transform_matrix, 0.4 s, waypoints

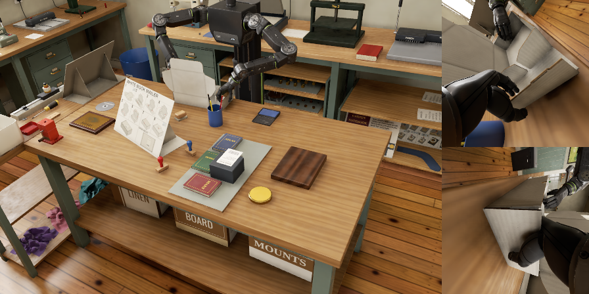R 522 -70 26, 65 9 -75, -18 98 -4, 5, tips 8 25 103, 18 43 104, 4 43 104, -11 48 101, -22 43 91. L 484 247 50, 25 9 -96, -38 93 -1, 36, tips 13 -15 104, 18 -63 105, 4 -64 105, -11 -63 102, -23 -66 92. Base. Camera 2039 1520 1155, -62 -53 -58, -61 79 -7
right matrix: -0.738 -0.180 0.650 0.522 -0.161 0.983 0.089 -0.070 -0.655 -0.039 -0.754 0.026; gripper: 0.005; thumb: 0.008 0.025 0.103; index: 0.018 0.043 0.104; middle: 0.004 0.043 0.104; ring: -0.011 0.048 0.101; little: -0.022 0.043 0.091
left matrix: -0.893 -0.377 0.247 0.484 -0.366 0.926 0.090 0.247 -0.263 -0.010 -0.965 0.050; gripper: 0.036; thumb: 0.013 -0.015 0.104; index: 0.018 -0.063 0.105; middle: 0.004 -0.064 0.105; ring: -0.011 -0.063 0.102; little: -0.023 -0.066 0.092
base: 0.000 0.000 0.000

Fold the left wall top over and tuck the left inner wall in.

right matrix: -0.724 -0.184 0.664 0.523 -0.161 0.982 0.097 -0.070 -0.670 -0.037 -0.741 0.021; gripper: 0.000; thumb: 0.007 0.038 0.099; index: 0.017 0.039 0.102; middle: 0.004 0.040 0.103; ring: -0.011 0.047 0.101; little: -0.021 0.044 0.091
left matrix: -0.875 -0.419 0.242 0.468 -0.407 0.908 0.100 0.248 -0.262 -0.011 -0.965 0.050; gripper: 0.023; thumb: 0.013 -0.021 0.104; index: 0.018 -0.054 0.105; middle: 0.004 -0.057 0.105; ring: -0.011 -0.055 0.102; little: -0.023 -0.062 0.092
